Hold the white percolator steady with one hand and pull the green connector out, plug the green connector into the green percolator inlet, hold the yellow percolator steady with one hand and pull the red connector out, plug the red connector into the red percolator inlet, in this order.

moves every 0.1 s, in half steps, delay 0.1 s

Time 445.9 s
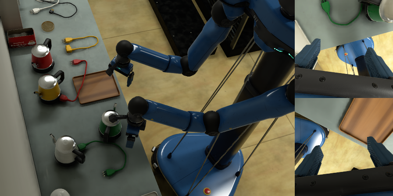C557 R512897529498600500414498551094e589862531 L525871440498600500513500599094e602836441

hold
B501496500
B503487500
B506474500
B509462500
B511453499
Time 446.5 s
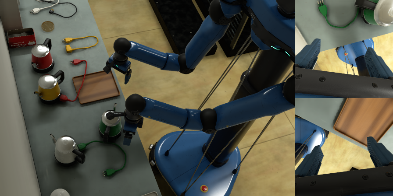C557 R505896536497600500414498551094e582862538 L518870446497600501513500599094e595836448

B512447499
B513444500
B513445500
B512450500
B510457500
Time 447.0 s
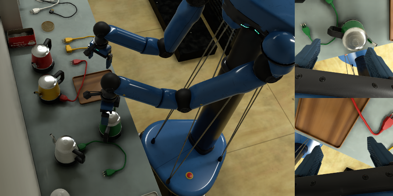C557 R482897558498600499414499551094e560862559 L494871469498600500514500599094e572836469

B508466500
B505478500
R505496497 B502490500
hold
hold
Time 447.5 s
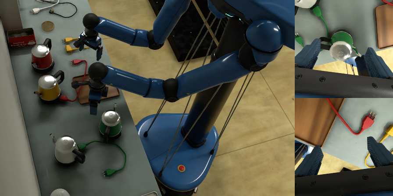C557 R474898566498600499414499551094e552862566 L486871476498600500514500599094e565836476

hold
hold
hold
hold
hold
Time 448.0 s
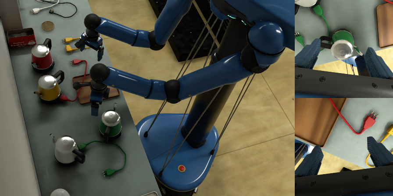C557 R474897565498600499414499551094e552862566 L487871476498600500514500599094e565836476

hold
hold
R506492484501482509500 L503502486494516509460
R509486470501462516500 L502508474487534516460
R514482459503448522500 L506512467483546521460
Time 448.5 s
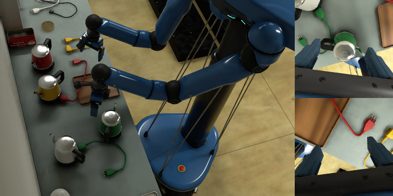C557 R475896562492600499408493539094e556863566 L487872473491600496526506596094e568839476

R516480453505440525500 L506512462481554525500
R517478450505436528500 L506512459479556526464
R516476448505434528500 L507510457478558525500
R516476446503434527500 L507512457474562522500
R516478446503434527500 L507514457469562518500
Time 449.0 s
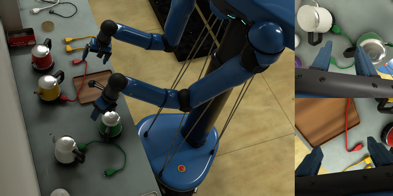C557 R480889548469595492408468479094e571864566 L489875462464593489567534566048e583851473

R518478444505434525500 L509514456466562513500
R521476442508434526500 L509514453461562507500
R522474439508432526500 L512516451456562503500
R522474439507432524500 L514516449454562500500
R524474438510432525500 L514516449451560495500
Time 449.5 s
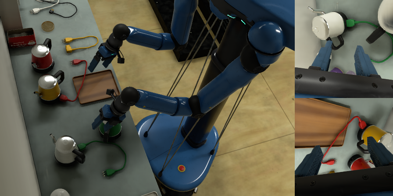C557 R485883532457586474449453428094e580864569 L492879448449584481586552501048e596857471

R524474438511432524500 L514516449450560490500
R526476439511430524500 L514518449451560485500
R526474439512430525500 L514516449450560483500
R528474438512430525500 L517516450451558480500
R530474437512432525500 L516516453451554478500
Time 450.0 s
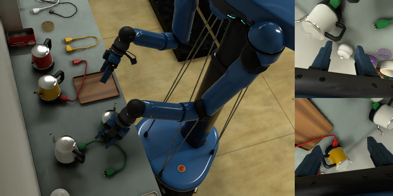C557 R492876514461581456516459410094e580864571 L496884434447580472572525435048e601859469

R530474437511432527500 L514512459459544482500
R530474437511430527500 L511510471471532486500
R529474439511430527500 L506506484484518491500
R529476439511432527500
R529476439512432528500
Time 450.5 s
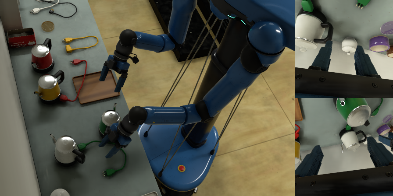C557 R501869497474578443577480439094e573864568 L498886428448579467553500415048e603860468

R529476442511434527500
R525480452509446520500
R520484465506460516500
R510490483503478508500
R504496495
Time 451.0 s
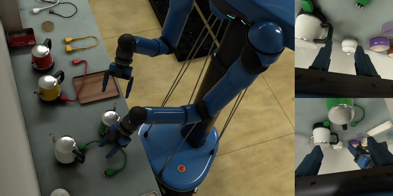C557 R506864486486579440597500478094e565864562 L498886428448579467553500415048e603860468

R500500500500500500500
hold
hold
hold
R500504500 L500504500
R500516500e500516500 L500516500e500516500
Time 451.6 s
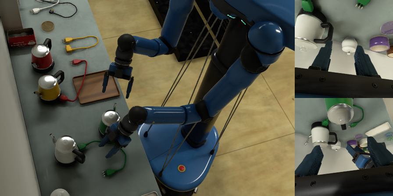C557 R506864486487579440597500478094e565864562 L498886428448579467553500415048e603860468

R500532500e500534500 L500532500e500534500
R500544500e501542502 L500544500e501544502
R500548500e505542504 L500548500e503542501
R500544500e504540502 L500544500e503540501
R503540501e501540502 L500540500e500540500
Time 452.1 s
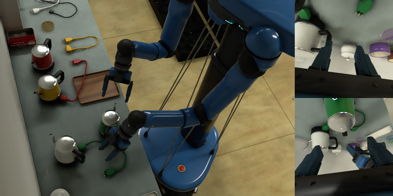C557 R506875486487579440597500478094e566874562 L498897428448579467553500416048e603870469

R503538501e500540500 L500538500e500540500
R500534500e496540498 L500532500e500540500
R500522500e494534494 L500520500e497534499
hold
hold
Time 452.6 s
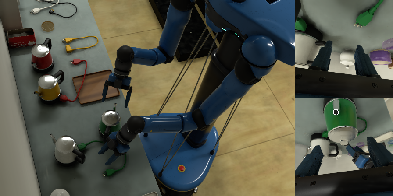C557 R507884486487579440597500478094e565883562 L498905428448579467553500415048e603879468

hold
hold
hold
R492516481500498500500
R487534463
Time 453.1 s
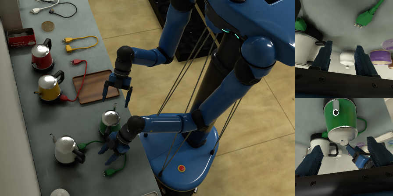C557 R506884485487579440598500478094e565883561 L498905428448579467553500415048e603879468

R487540456
R490540461
R494538473
R496536483
R498534489
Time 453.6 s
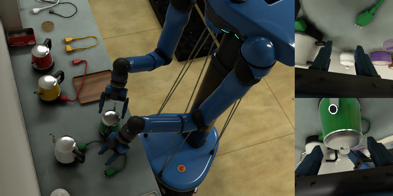C557 R503895475487579440598500479094e564883560 L498905428448579467553500416048e603879468

R499532491
R499520496
R499506498
R500500500500498500500
R500500500500498500484
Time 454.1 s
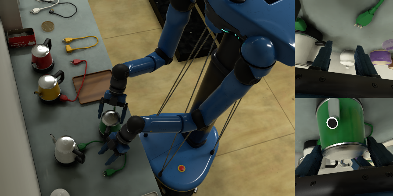C557 R503900473487579440598500479094e564883560 L498905428448579467553500415048e603879468

hold
hold
hold
hold
hold
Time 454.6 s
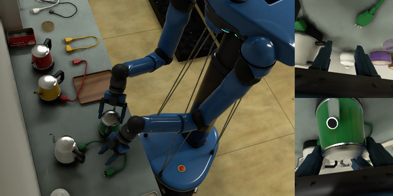C557 R503900473488579440598500479089e564883560 L498905428448579467553500416048e603879468

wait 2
R497486507501506502500
R492478517501510502500
R484480530498518501500
R479486543498528501500
R475490553498532501500
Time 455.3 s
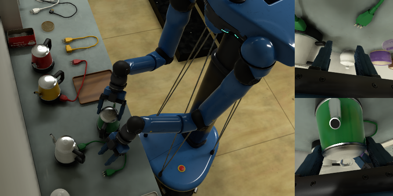C557 R500897480479579443594500466089e567883563 L498905428448579467553500415048e603879468

R475494556500532500500
R474496554500532500500
R476498550498532501500
R479502541498526501500
R487504531500518500500
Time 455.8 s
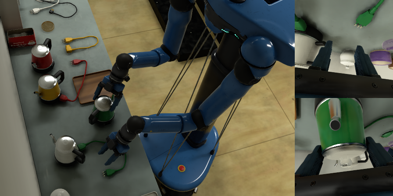C557 R493897494463579451580500440089e572883568 L498905428448579467553500415048e603879468

R493508519500512500500
R498512508
R499508503500502500500
hold
hold
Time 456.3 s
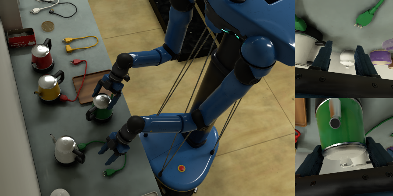C557 R492900496461579453577499436089e574883569 L498905428448579467553500415048e603879468

R500502500501500502510
R498500501
hold
hold
hold
hold
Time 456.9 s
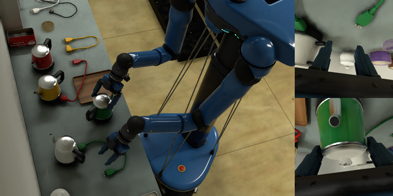C557 R491900496460579453577500436094e574883569 L498905428448579467553500416048e603879468

hold
R501494502
R504470507
R507444507 L502500503
R501424497500494500500 L507504522
R489418483498484501500 L512510543
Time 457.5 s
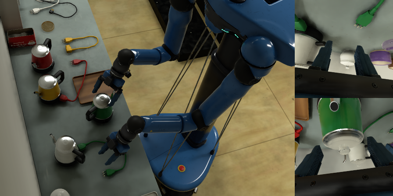C557 R492889497461579452578500437094e570883566 L499906430448579467554500416048e604879469

R466434457497474502500 L511514563498500501500
R446460435497468502500 L503516575
R439476423496464501500 L478520575
R439484423496464501500 L454522567
R440492425498464501500 L436518552
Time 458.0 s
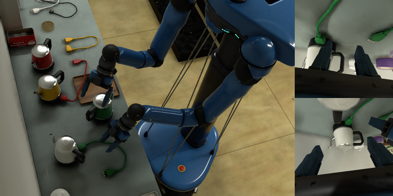C557 R479878480476576440593500463094e548879551 L495911448448579466554499416048e604879474

R440500425498462501500 L430514540
R440510425498462501500 L441510527
R441518427498464501500 L457506519
R444526427497464499500 L480502509
R445532429497466499500
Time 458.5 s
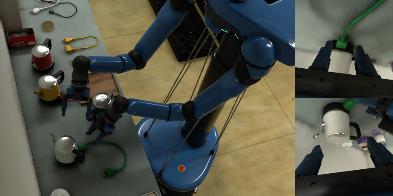C557 R462881459499575434600500498094e526866538 L482913455448579467554499416048e592875476

R454528442498472501500 L500498500
R468522459499480503500 L500498500
R484514480501490502500
hold
R500500500
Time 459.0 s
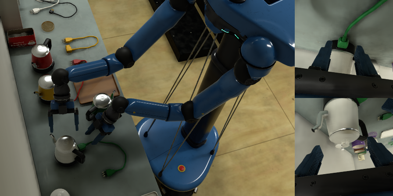C557 R454886450510575435599500514094e515855531 L482913455448579467554500416048e592875476

hold
R501502497 L499502498
R504514481 L486512490
R506524462 L474524483
R509530456 L473528482
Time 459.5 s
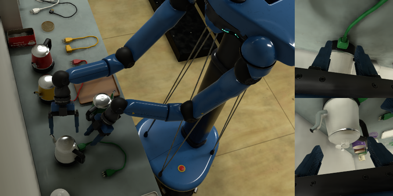C557 R455888446509575435599500514094e515854529 L479916453448579467554500416048e589873475

R508532461 L477524484
R505530472 L482522488
R503530483 L484520491
R502530489 L488522493
R502528492 L488518493
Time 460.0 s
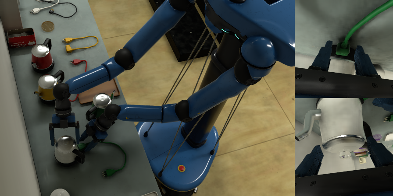C557 R456897438509575435599500514094e515850524 L474923450448579467554500416048e584870474

R501518494 L492512496
hold
hold
R501498502500498500484 L503498501500502500470
hold
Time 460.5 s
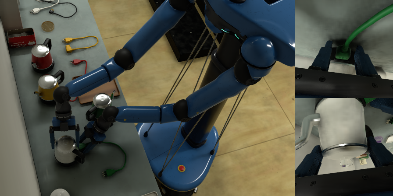C557 R456900437509575435599500515094e515850524 L473924449448579467553500415048e583870474

L500498500
hold
hold
hold
hold
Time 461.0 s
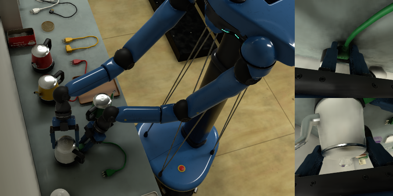C557 R456900438510575435599500515089e514850524 L473924449448579467553500415028e583870474

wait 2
R500512500
R500522500
R500528500 L502500503
R499532498 L505500504
R497534499 L513500508
R496534498 L521500513
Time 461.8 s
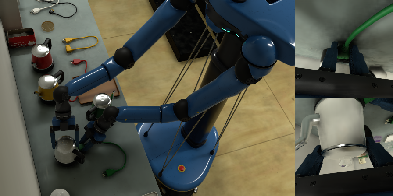C557 R456900438510574434599500515089e514849524 L473924450447578467553500415028e583870474

R499534498 L527500518
R500534500 L526500517
L513504508
hold
hold
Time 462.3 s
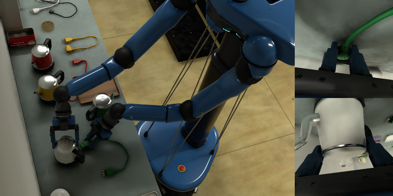C557 R456900438510574434599500515089e513848524 L479924454447578467553500415028e589873475

hold
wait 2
L489506495
L489508495
hold
hold
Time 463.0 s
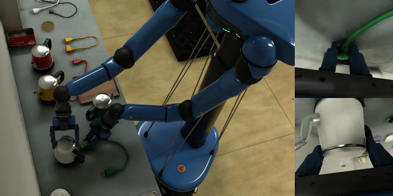C557 R456900438510574434599500515089e513848524 L478924453448579467553500415028e588873475

hold
R500518500503502501510 L505478504502508499500
R501504502 L517454510502520499500
R501500502 L529450511500528500500
R500500500503500501500 L540454509500534500500
L546462508500536500500
